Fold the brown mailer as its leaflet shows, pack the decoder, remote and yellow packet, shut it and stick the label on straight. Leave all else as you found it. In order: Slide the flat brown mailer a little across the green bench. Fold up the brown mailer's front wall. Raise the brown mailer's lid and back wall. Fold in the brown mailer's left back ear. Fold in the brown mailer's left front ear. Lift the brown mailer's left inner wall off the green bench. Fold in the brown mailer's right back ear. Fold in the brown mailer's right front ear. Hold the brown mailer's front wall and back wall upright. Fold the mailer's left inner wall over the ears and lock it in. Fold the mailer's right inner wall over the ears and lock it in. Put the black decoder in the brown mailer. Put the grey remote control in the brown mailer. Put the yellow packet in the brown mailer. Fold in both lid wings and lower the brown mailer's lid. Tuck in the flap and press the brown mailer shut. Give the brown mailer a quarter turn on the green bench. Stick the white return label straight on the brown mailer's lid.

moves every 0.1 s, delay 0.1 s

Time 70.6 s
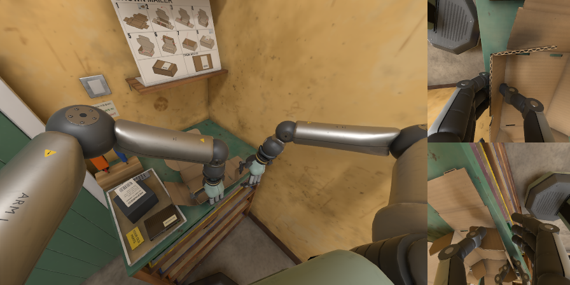C542 R533648353465594504537518409045t500468644i523531647m500531646r477531647e614556311 L497651328495600507447491584000t500509644i523493646m500493646r477494646e439542302 E484541

R477494492495500497500
R478495488495500497500
R481497483495500497500e482494514 Li500511494
R485499479495500497500t500499501
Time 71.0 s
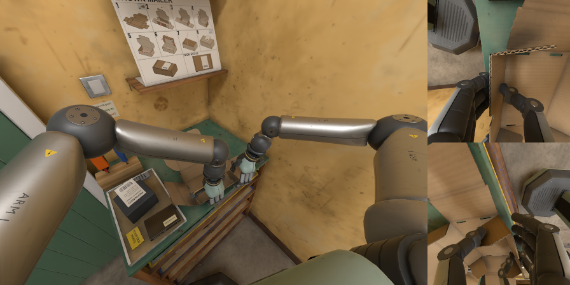C542 R523646350469595498537510408046t500467644i523531647m500531646r477532647e606554317 L497651328495600507447491585000t500509644i523493646m500493646r477494646e439542302 E484541

R490502476495500497500r500498500
R494504477496500497500r500499500
R497497489
R498490502t500501500
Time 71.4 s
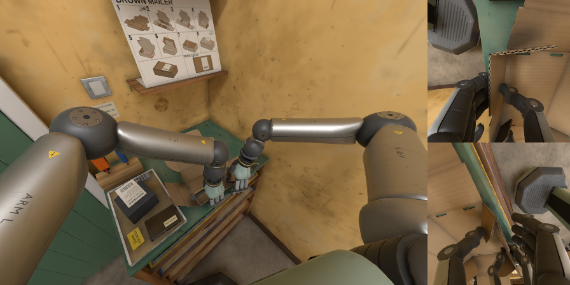C542 R520648341473596492537503407048t500465645i523531647m500531646r477531647e603555320 L497652328495600508447491585000t500509644i523493646m500493646r477494646e440543302 E484541

R499482511500499501500t500502500
R499477516
R503478522497498503500 L498501501499500499500
R507483528493497506500 L497501503498500499500
